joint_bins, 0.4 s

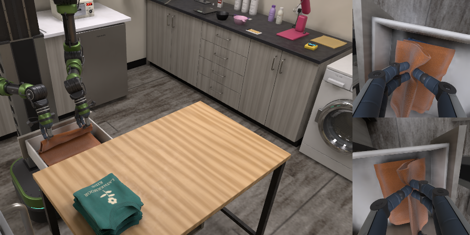R joints -23 -10 110 -12 -71 -157, 411 -95 824, -15 0 -99, -99 -2 15, 0, tips 0 -7 146, 12 5 147, -12 6 147. L joints -25 -11 107 -18 -71 -145, 398 99 802, -15 -1 -99, 98 14 -15, 3, tips 0 11 144, 12 -12 147, -12 -8 146. Torso joints 667. Base. Camera 1804 -473 1851, -63 55 -56, 63 77 5

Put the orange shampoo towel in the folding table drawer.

135 149 97 135 125 120 1 128 128 128 128 128 128 128 128 128 137 146 103 139 125 117 0 128 128 128 128 128 128 128 128 128 128 128 128 128
